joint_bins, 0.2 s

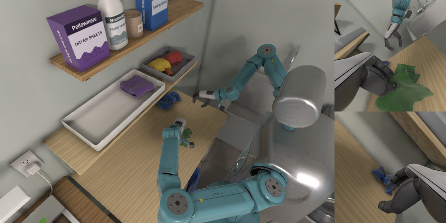R joints 124 48 -133 136 -156 63 -76, 494 -184 978, 31 0 -95, 94 14 31, 42, tips 15 18 124, 21 76 125, 4 76 125. L joints 113 53 -109 116 109 -30 -17, 463 92 1020, 8 -23 -97, -33 91 -24, 7, tips 14 -39 122, 20 -60 125, 4 -61 125. Torso joints 287. Base. Camera 229 590 1787, 36 -56 -75, -82 -57 3

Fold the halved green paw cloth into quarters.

128 128 128 128 128 128 128 113 128 128 128 128 128 128 128 128 128 128 128 128 128 128 128 128 0 128 128 128 128 128 128 128 128 128 128 128 128 128
